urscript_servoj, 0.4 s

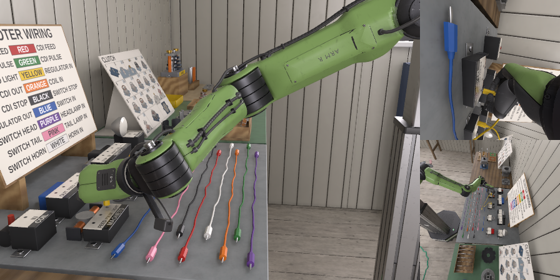R joints -8 63 76 -98 38, 227 -715 48, -81 -33 -48, 37 -93 2, 0, tips 18 36 105, 19 56 107, 7 44 70, -10 40 61. Torso joints 667. Base. Camera 862 -370 358, -94 -21 -28, -22 98 0
servoj([-0.1312, 1.0938, 1.3340, -1.7167, 0.6580])
rq_move(255)
set_thumb([0.018, 0.036, 0.105])
set_index([0.019, 0.056, 0.107])
set_middle([0.007, 0.044, 0.070])
set_ring([-0.010, 0.040, 0.061])
set_torso([0.667])
set_base([0.000, 0.000, 0.0000])

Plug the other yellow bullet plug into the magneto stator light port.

servoj([-0.1740, 1.0875, 1.3474, -1.6605, 0.6721])
set_thumb([0.020, 0.052, 0.096])
set_index([0.023, 0.040, 0.097])
set_middle([0.007, 0.044, 0.065])
set_ring([-0.010, 0.041, 0.057])
set_base([0.000, 0.000, -0.0001])
